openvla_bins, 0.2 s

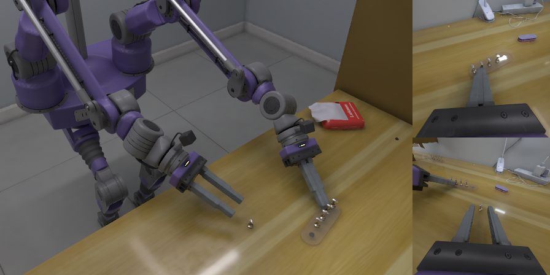R 56 140 771, 81 58 -11, -50 56 -66, 30. L 256 139 810, 36 90 -26, -91 27 -32, 0. Camera 650, -1 -77 -64

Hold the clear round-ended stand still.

128 128 128 128 128 128 96 128 128 128 128 128 128 0
